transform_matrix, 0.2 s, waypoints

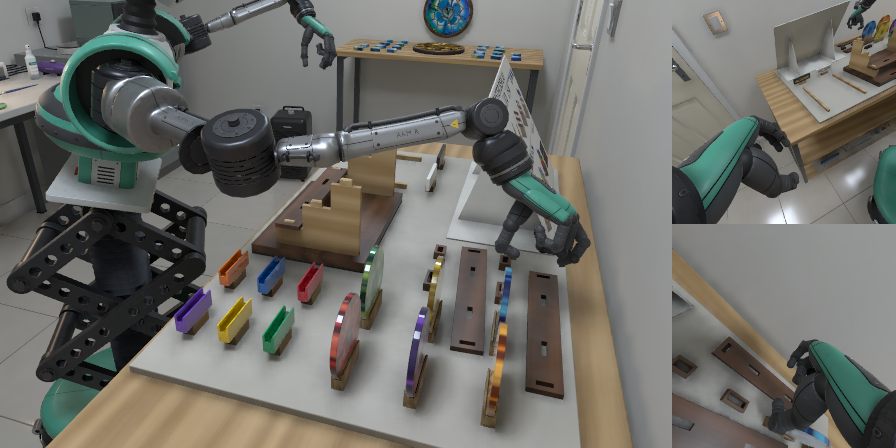R 659 -570 94, -10 -17 -98, 88 -47 -1, 32, tips 16 14 109, 16 79 109, 7 43 74, -10 40 66, -21 39 59. L 500 430 189, -22 -31 -92, -82 57 0, 40, tips 15 -19 125, 23 -74 125, 6 -74 125, -10 -40 66, -22 -39 59. Base. Camera 243 -1166 501, 18 87 -46, 98 -19 1
right matrix: 0.462 0.881 -0.104 0.659 0.864 -0.473 -0.174 -0.570 -0.202 -0.010 -0.979 0.094; gripper: 0.032; thumb: 0.016 0.014 0.109; index: 0.016 0.079 0.109; middle: 0.007 0.043 0.074; ring: -0.010 0.040 0.066; little: -0.021 0.039 0.059
left matrix: -0.526 -0.822 -0.219 0.500 -0.760 0.570 -0.313 0.430 0.382 0.002 -0.924 0.189; gripper: 0.040; thumb: 0.015 -0.019 0.125; index: 0.023 -0.074 0.125; middle: 0.006 -0.074 0.125; ring: -0.010 -0.040 0.066; little: -0.022 -0.039 0.059
base: 0.000 0.000 0.000

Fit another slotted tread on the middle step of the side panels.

right matrix: 0.478 0.872 -0.103 0.670 0.852 -0.489 -0.190 -0.593 -0.216 0.003 -0.976 0.058; gripper: 0.033; thumb: 0.016 0.015 0.109; middle: 0.006 0.044 0.073
left matrix: -0.526 -0.822 -0.220 0.500 -0.760 0.570 -0.313 0.430 0.382 0.002 -0.924 0.189; ring: -0.010 -0.041 0.066
